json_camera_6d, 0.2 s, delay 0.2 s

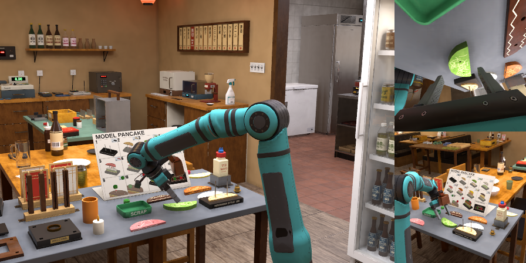R -92 261 1751, 57 75 33, -29 -19 94, 76. Base. Camera 645, 1 -98 -19
{"arm": {"position": [-0.092, 0.261, 1.751], "rotation": [-0.767, 0.632, -0.112, -0.290, -0.186, 0.939], "gripper": 0.076}, "base": [0.000, 0.000, 0.000]}

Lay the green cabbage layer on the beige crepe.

{"arm": {"position": [-0.084, 0.272, 1.756], "rotation": [-0.767, 0.631, -0.112, -0.290, -0.185, 0.939], "gripper": 0.076}, "base": [0.000, 0.000, 0.000]}
